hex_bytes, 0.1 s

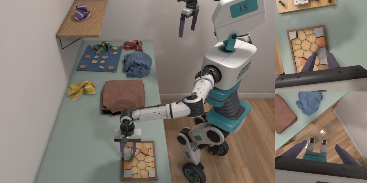R 332 686 1368, 0 100 0, 70 0 72, 128. L -47 1018 638, 0 99 -14, -100 0 -2, 46. Base. Camera 1060, 0 67 74, 100 0 0

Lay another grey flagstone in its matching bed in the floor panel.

8008008008008008000007FD7FF821800800800B81800800800
